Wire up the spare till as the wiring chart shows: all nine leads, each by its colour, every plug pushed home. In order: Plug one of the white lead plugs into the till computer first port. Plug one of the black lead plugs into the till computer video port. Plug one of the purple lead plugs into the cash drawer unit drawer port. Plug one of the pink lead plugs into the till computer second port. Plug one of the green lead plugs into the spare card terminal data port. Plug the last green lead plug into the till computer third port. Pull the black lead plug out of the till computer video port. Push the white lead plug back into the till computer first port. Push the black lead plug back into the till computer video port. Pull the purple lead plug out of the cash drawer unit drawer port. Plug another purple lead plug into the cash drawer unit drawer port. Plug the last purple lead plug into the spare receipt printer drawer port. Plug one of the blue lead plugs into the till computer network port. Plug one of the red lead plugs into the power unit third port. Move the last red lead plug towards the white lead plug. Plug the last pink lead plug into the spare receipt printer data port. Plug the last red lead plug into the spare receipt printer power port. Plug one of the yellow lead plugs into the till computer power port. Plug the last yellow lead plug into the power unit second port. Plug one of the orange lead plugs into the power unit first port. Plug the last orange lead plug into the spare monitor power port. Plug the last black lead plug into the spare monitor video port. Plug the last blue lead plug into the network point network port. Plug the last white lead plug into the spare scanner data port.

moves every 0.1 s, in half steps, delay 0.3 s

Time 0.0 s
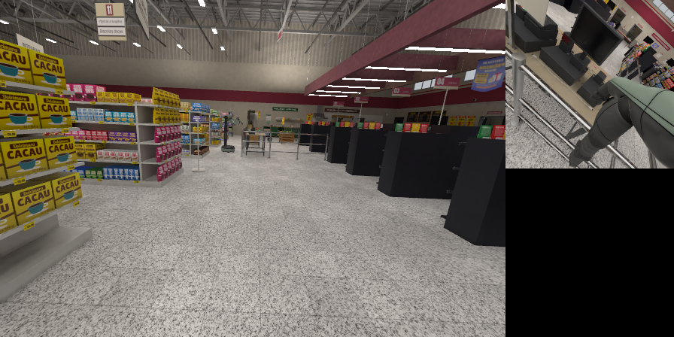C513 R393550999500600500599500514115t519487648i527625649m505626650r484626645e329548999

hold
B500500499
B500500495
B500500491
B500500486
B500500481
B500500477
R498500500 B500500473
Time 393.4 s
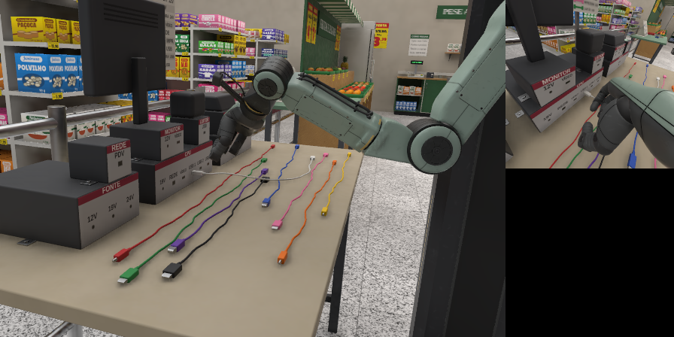C515 R480560488454588495495503600016t523532629i523581630m507553590r487548580e592541452

R496498414500464502500
R494498414500464502500
R494502414500464500500
R492504414500464502500
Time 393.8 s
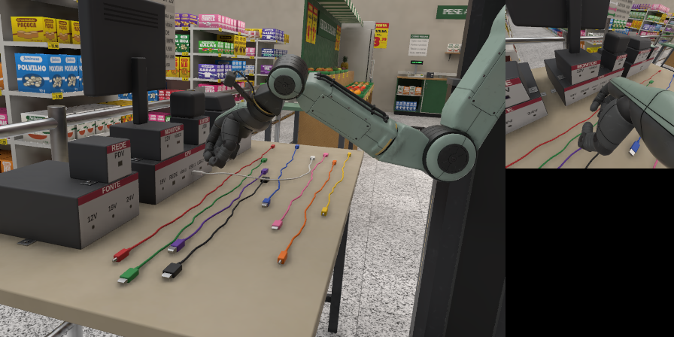C515 R480559466458589482464502593016t523532629i523581630m507553590r487548580e598543448

R490506414500464502500
R490508414500462502500
R490512416500462502500
R488516416498464502500
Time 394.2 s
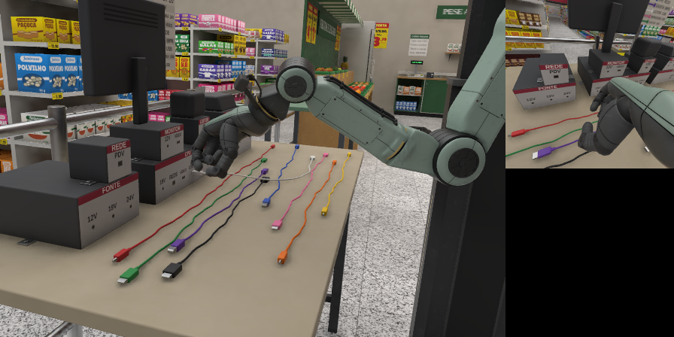C515 R479559446463589472440500580016t523532629i523581630m507553590r487548580e600545445

R488520416498464502500
R489526418500464502500
R489536422500468502500
R489546428498472502500
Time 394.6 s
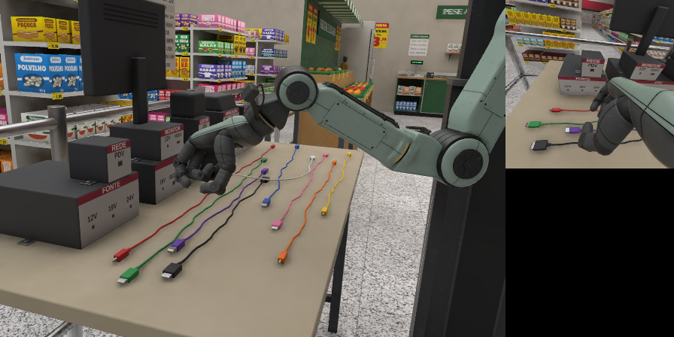C515 R477562426472588463420499560016t523532629i523581630m507553590r487548580e600544443

R492558446498484500500
R495558468
R499534486
R500510498
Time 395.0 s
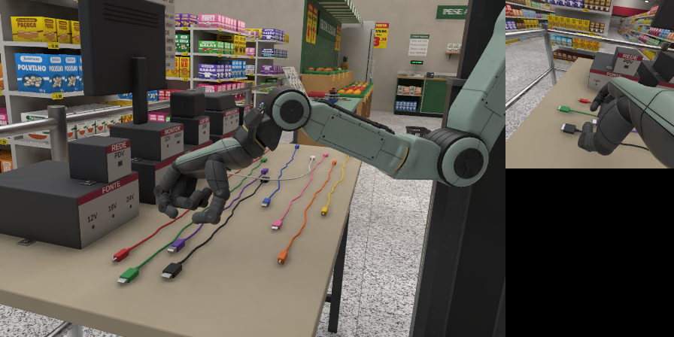C515 R475571409480588458408499540016t523532629i523581630m507553590r487548580e599544440

hold
hold
hold
hold
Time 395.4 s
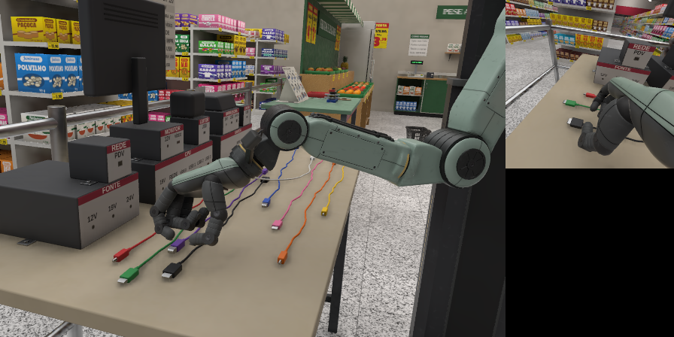C515 R475577406481588457408499539016t523532629i523581630m507553590r487548580e599544439

R500502500
hold
hold
R498504498
R493516484500498500500
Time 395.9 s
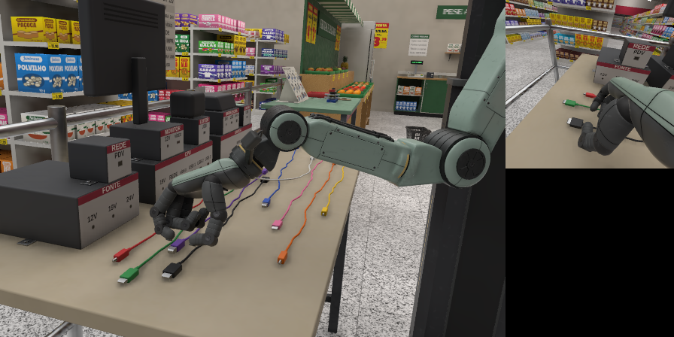C515 R475578406480588457408499540016t523532629i523581630m507553590r487548580e599544439

R489528470
R491536472500498502500
R493536484500496502500
R498530494
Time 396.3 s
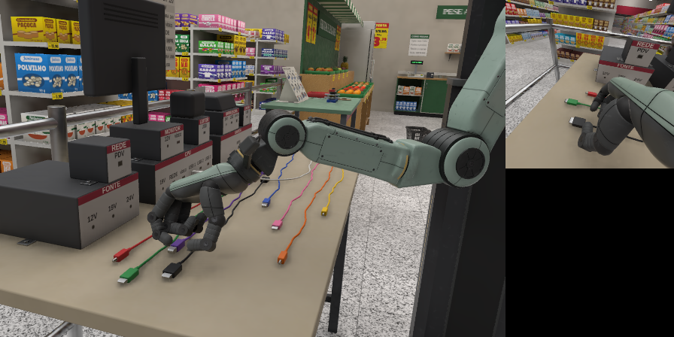C515 R474580404481588457408499539016t523532629i523581630m507553590r487548580e598543439

R500522498
R502516500
hold
hold
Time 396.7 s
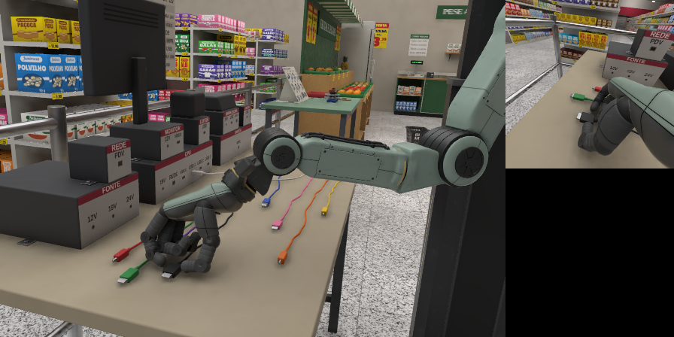C515 R472587401481588457407498537016t523532629i523581630m507553590r487548580e597542438

hold
hold
hold
Rr500501501
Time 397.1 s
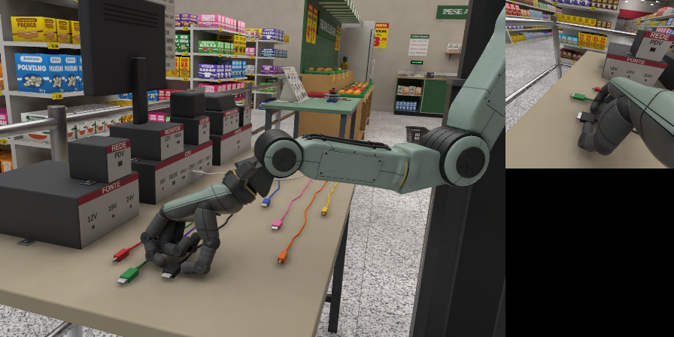C515 R472587401480589458407497537016t523532629i523581630m507553590r486548579e597542437

hold
Rr500501502
Rt499501500i500498500r500501501
R500508502498500498500t499504500i500495500
R500508500
Ri501495500
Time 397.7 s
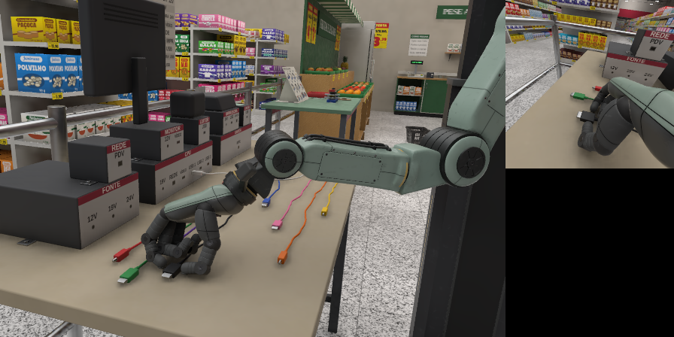C515 R473588401480588458407497537015t523533628i523581630m507553590r486549580e597543437

Ri501495500
Rt499502501i501495500
Ri500498500
Rt500505498i501494497m500500498r500500498
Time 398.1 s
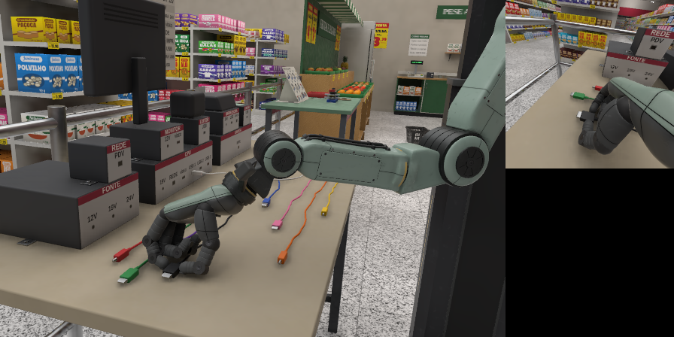C515 R473588401481588457407498537009t523536628i524576631m507553590r486549580e597542437

Rt500513494i502486492m501499496r500500496
Rt501519490i504481488
Rm500500496r500500496
Rt501521491i504480489m500500496r500500497
Rm500500496r500500497
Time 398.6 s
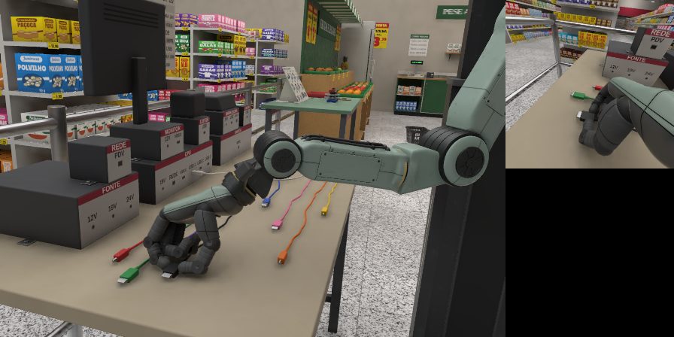C515 R473588401481588457407498537006t524537628i524572630m508552587r486549577e597542437

Rm500500496r500501497
R502508500t501520490m500500496r500501497
hold
Rm500500497r500501497
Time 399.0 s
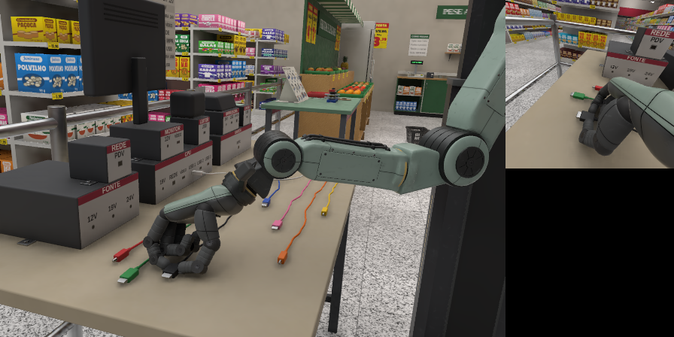C515 R473588401481588457407498537006t524538628i525572631m508552582r486549573e597542437

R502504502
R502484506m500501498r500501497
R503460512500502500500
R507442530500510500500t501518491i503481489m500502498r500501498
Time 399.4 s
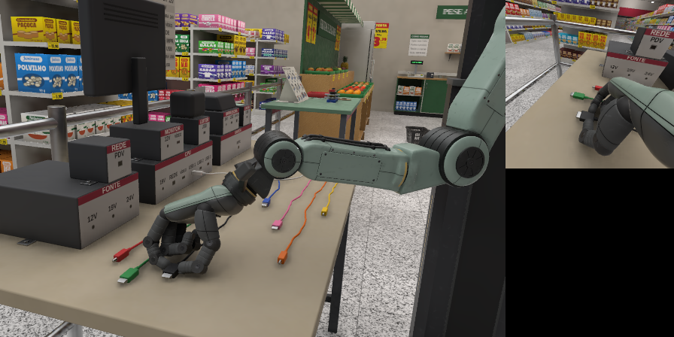C515 R473588401481588457407498537006t524538628i525572631m508552578r486551570e597543437

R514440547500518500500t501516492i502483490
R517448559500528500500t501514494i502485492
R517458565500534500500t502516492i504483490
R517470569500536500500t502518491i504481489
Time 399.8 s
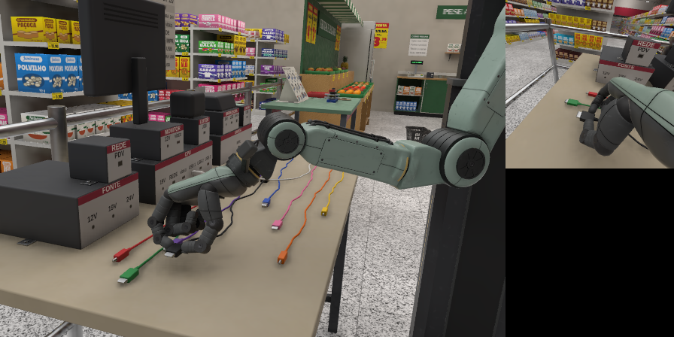C515 R474579406478588458410498543006t523538628i524572631m508554576r486552567e598543438

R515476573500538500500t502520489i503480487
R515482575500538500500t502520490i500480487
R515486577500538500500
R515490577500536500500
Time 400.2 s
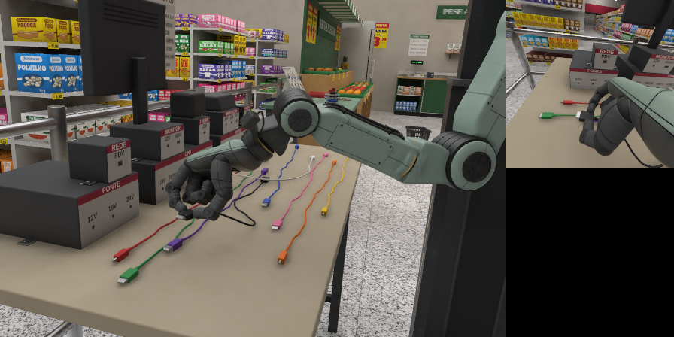C515 R477570421468588465423498564006t523538628i527572631m508554575r486552567e602545440

R513492578500536500500
R513494578502538500500
R513498578502538500500
R511502578500538500500
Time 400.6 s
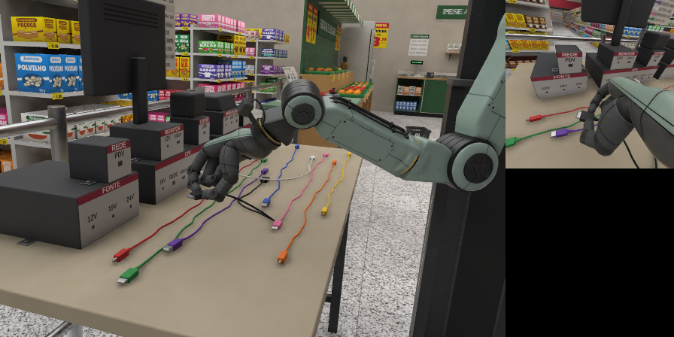C515 R480567439459587474444498583006t522538628i526572631m508554575r486552567e604546442

R509504578500538500500
R507504576500538500500
R505506576500538500500
R503510576502538500500
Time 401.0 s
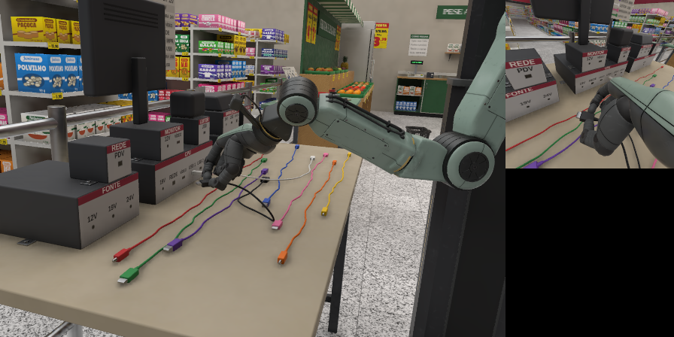C515 R482567456453587486470499595006t522538628i526572631m508554575r486552567e604546444

R501512578502536498500
R499512576500536500500
R497514576500538500500t504520490
R493518572502538500500
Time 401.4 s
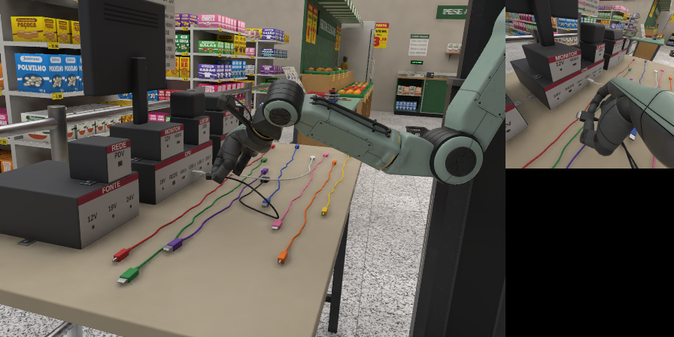C515 R483569474451587500498499600006t522538628i526572631m508554575r486552567e599544446

R487522573502536500500
R477528575500526500500
R467532573500514500500
R462532558500506500500
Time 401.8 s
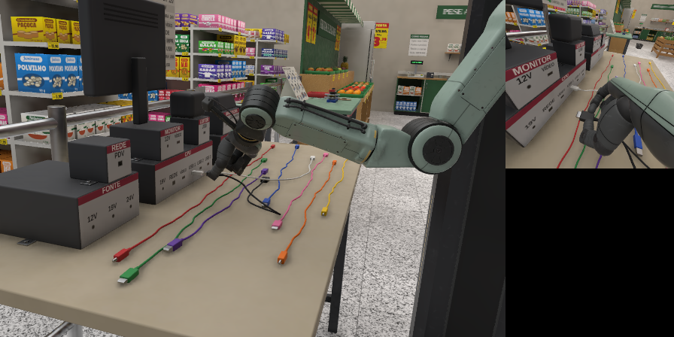C515 R482573492453587514527499596006t523538628i526572631m508554575r486552567e590540449

R464526538
R477514515
hold
Rt504519491i502481489
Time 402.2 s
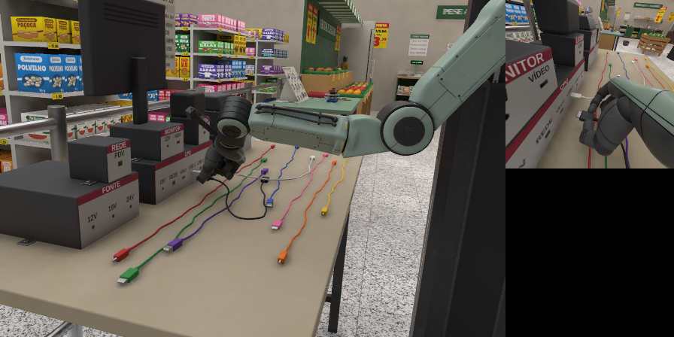C515 R474580506455587519537499593006t523538628i526572631m508554575r486552567e579532454

Rt503515493i501485491m500500499
R500500500t503510495i501489494r500501499
Rt501509496i501491495
hold
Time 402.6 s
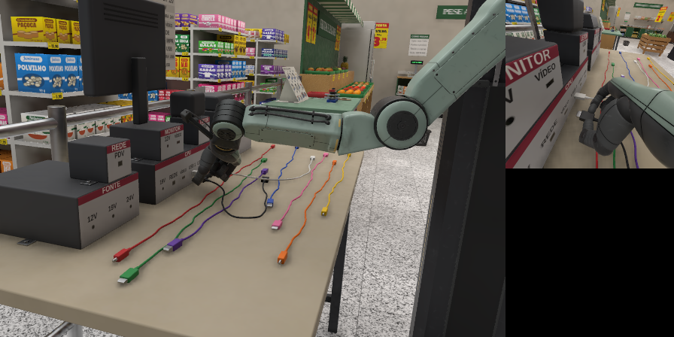C515 R472581507454587519537499593007t524538629i525572631m508554575r486552567e576530456

R500500500m500500501r500499501
R494500504500494498500
R486500509500484494500
R482500509500482492500
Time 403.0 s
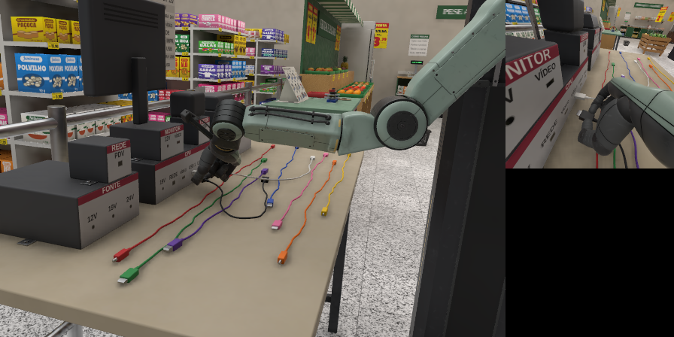C515 R472581507454587519536499593007t526537629i524572631m508554575r486553566e576530456

R482500507500486494500
R484500505500490496500
R488500505
R492498504
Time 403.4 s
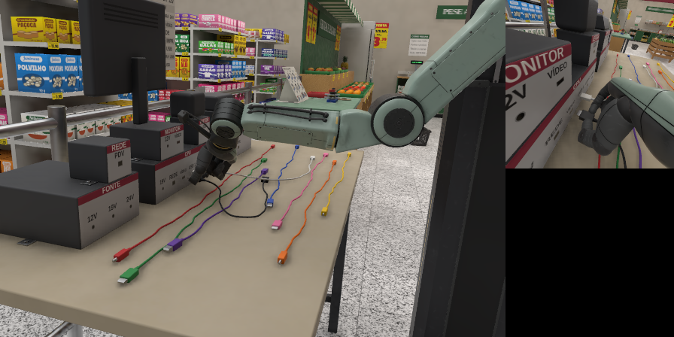C515 R469581509457589514527498596007t526537629i524572631m508554575r486552567e575529457

R494498502
R494500502
R492500502
hold
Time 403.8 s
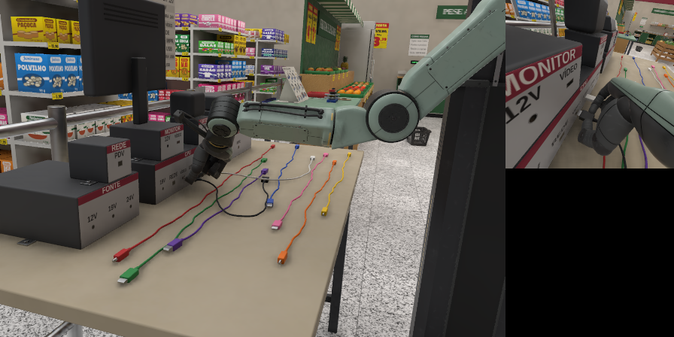C515 R467581509457590513523497597007t526537629i524572631m508554575r486552567e572527458

R496498500t500511495i502490495
Rt500513494i502488494
Rt501515493i503486492
Rt501518491i503483490
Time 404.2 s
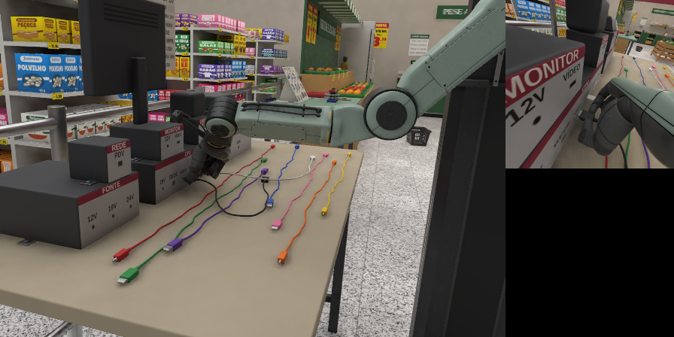C515 R466581510457590513523497597007t525537628i524572631m508554575r486552567e571526458

R496498500500508502500t501521490i504481489
R494498500498518504500
R494500500498524504500
R492500498500526504500i504480488
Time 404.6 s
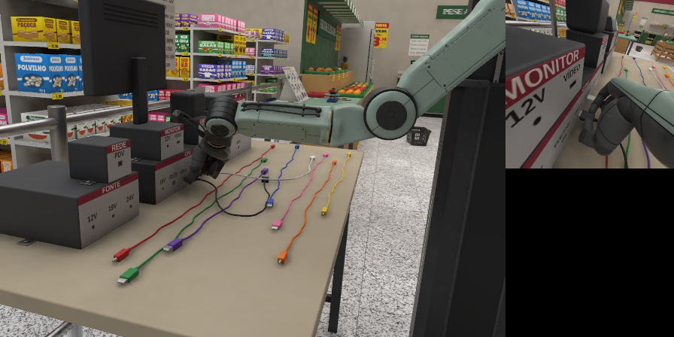C515 R466581510457589513524497597007t524537628i524572631m508554575r486552567e571526458

R492500500500518502500
R492498500
R492498502
R492498502
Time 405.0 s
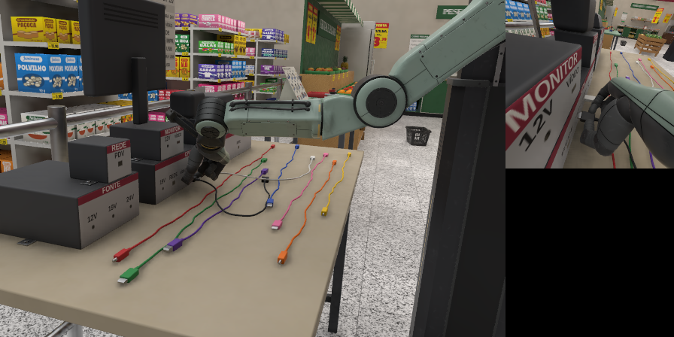C515 R465581510457588520541499591006t522538628i525572631m508554575r486552567e565520458

R490498502
hold
R490500502
R488500505t506520490
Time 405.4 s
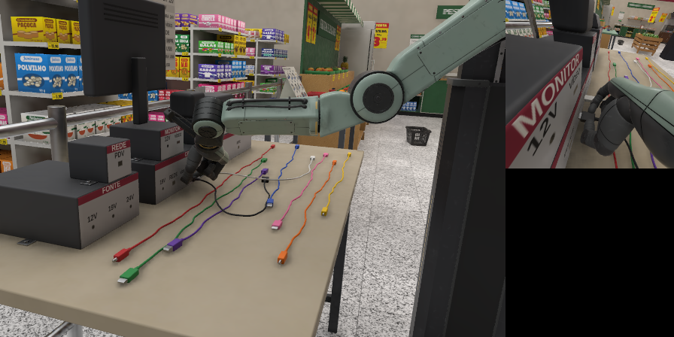C515 R465581510458588521542499591006t521538628i525572631m508554575r486552567e563518458

R488498505
R486498505
hold
R488500505
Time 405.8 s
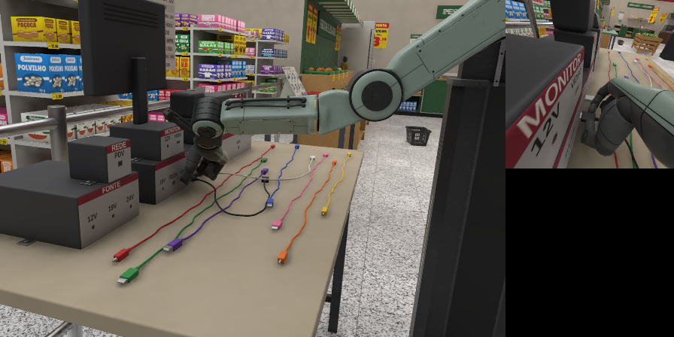C515 R464581510458588521542499591006t521538628i525572631m508554575r486552567e562517458

R488498503
R488498505
hold
hold
